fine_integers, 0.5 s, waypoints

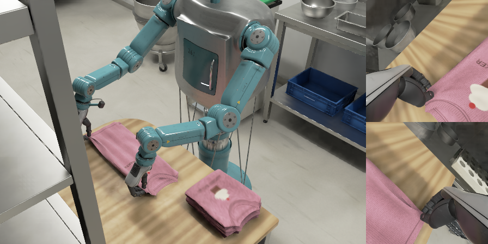R 580 -191 832, -34 0 -94, 94 1 -34, 0, tips 16 42 122, 19 58 125, 4 58 124. L 583 191 831, -34 0 -94, -94 1 34, 0, tips 17 -42 122, 22 -57 124, 4 -56 124. Base. Camera 1082 957 1848, -52 -58 -62, -74 67 0
58020,-19089,83199,-20252,-20414,3612,14,1557,4238,12243,1908,5752,12474,449,5753,12375,58272,19093,83127,20268,-20416,-3563,0,1666,-4234,12193,2164,-5710,12419,386,-5617,12353,0,0,0

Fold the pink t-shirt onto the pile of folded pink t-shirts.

58012,-19104,83198,-20252,-20411,3614,2864,1483,2354,12467,2085,6862,12524,442,6817,12560,58278,19094,83117,20270,-20411,-3565,2877,1514,-2366,12432,2143,-6835,12525,438,-6769,12503,-4,2,0
